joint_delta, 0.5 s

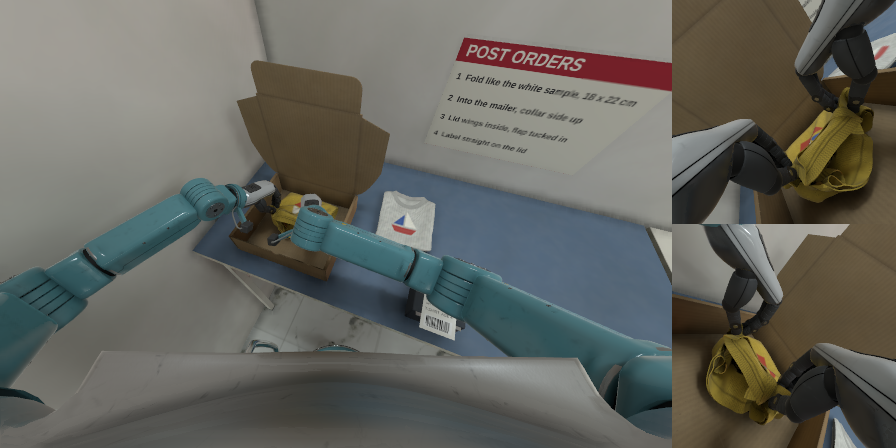R joints 43 -1 -70 86 -8 -80 68, 482 74 94, 19 1 -98, 98 7 19, 4, tips 17 37 124, 20 57 126, 4 56 125. L joints 37 45 -51 99 40 -42 17, 525 191 93, 16 -9 -98, -85 49 -19, 0, tips 17 -43 123, 17 -59 124, 4 -56 126. Torso joints 376. Base. Camera 117 1 620, 56 1 -83, 1 -100 0

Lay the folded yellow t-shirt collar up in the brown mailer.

R507489464469553496529496t503534482i499474487m501489494 L487505483497505472499500t502471484i502519492m500513493 B500500500
